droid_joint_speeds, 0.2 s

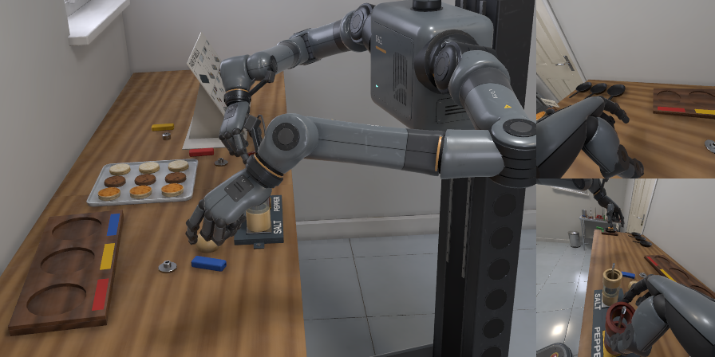R joints 22 69 -30 134 84 -58 20, 431 -103 988, -32 27 -91, 72 69 -5, 32, tips 17 12 123, 26 75 125, 6 45 64, -14 43 56. L joints 15 78 -16 116 59 -57 73, 599 337 1045, 13 -40 -91, -91 -41 5, 44, tips 17 -5 124, 27 -87 125, 6 -43 75, -13 -40 66. Torso joints 694. Base. Camera 751 1387 1610, -21 -89 -41, -97 25 -6

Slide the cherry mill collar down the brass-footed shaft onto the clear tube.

[-0.01, -0.04, -0.06, -0.03, -0.07, 0.03, -0.02, 0.83, 0.000, 0.000, 0.000, 0.000, 0.000, 0.000, 0.000, 0.000, 0.000, 0.000, 0.000, 0.000, 0.00, 0.00, 0.00, 0.00, 0.00, 0.00, 0.00, 0.55, 0.000, 0.000, 0.000, 0.000, 0.000, 0.000, 0.000, 0.000, 0.000, 0.000, 0.000, 0.000, 0.000, 0.000, 0.000, 0.00]
